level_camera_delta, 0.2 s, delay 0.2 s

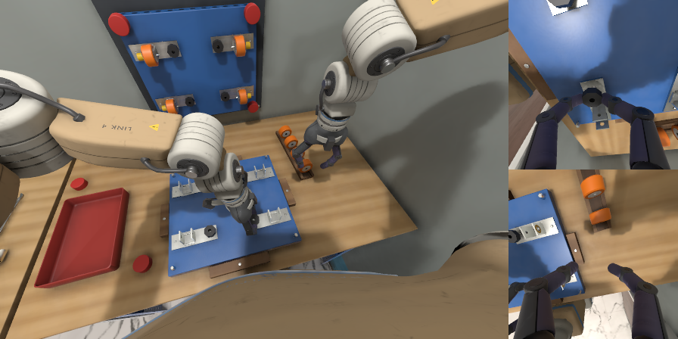R 161 406 307, 0 100 0, 100 0 -4, 45, tips 0 -31 146, 0 30 146. L -2 494 185, 26 97 1, -5 0 100, 22, tips 0 18 144, 0 -20 145. Base. Camera 554, 0 81 58, 100 0 0

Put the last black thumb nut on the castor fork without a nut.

R500500500500500500501t500500500i500501500 L499500499499500500485t500462474i500555455 B500500500
